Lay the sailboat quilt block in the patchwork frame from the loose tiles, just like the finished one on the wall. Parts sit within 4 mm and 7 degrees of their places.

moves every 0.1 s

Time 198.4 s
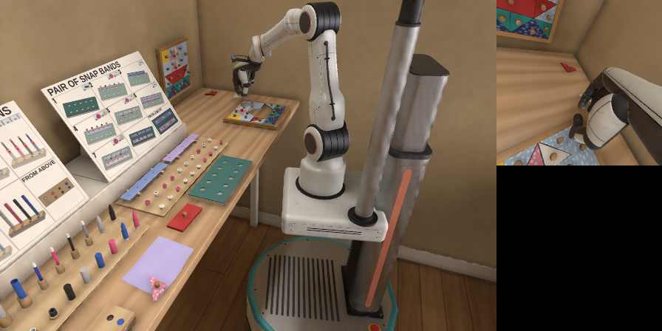C532 R487646633493600497466500594004t524548655i525586657m509561605r486557594l470556585e552545516

R469499534500518505500
R468499535500518505500
R466499537501520505500
R463500540502522506500
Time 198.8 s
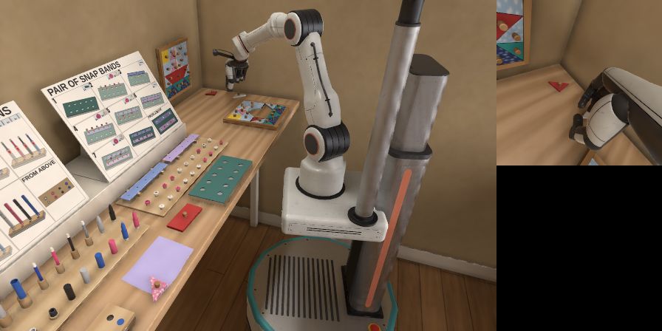C532 R471646653483599499497501600004t524548655i525586657m509561605r486557594l470556585e542552529

R463501539502521506500
R467502536502519505500
R475503528503515504500
R484506518503510502500
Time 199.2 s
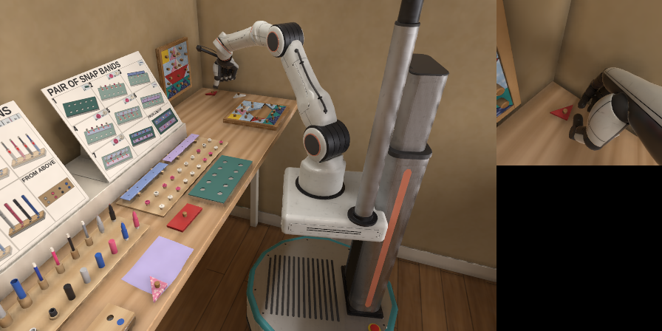C532 R458647668477597505522500597004t524548655i525586657m509561605r486557594l470556585e531564541

R492505508502506501500
hold
hold
R501498499
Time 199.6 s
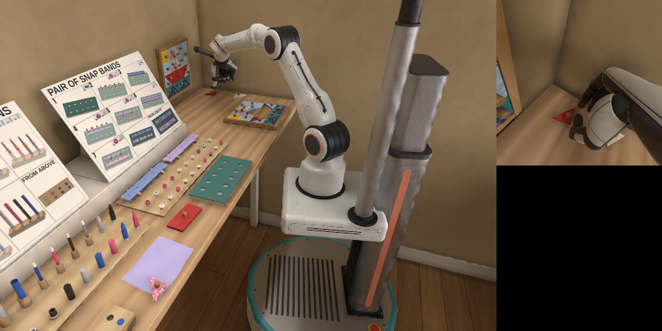C532 R457648670477597507526499597004t524548655i525586657m509561605r486557594l470556585e528566543

hold
R499501500
R496504501
R492508501
R491510501
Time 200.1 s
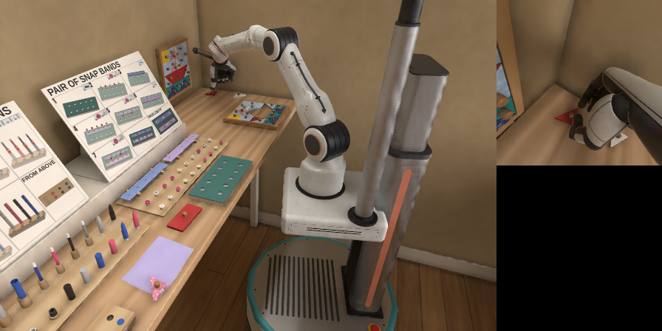C532 R455649670477597507526499597004t524548655i525586657m509561605r486557594l470556585e527568544

R492512501
R495513500
R497512500
R500508500
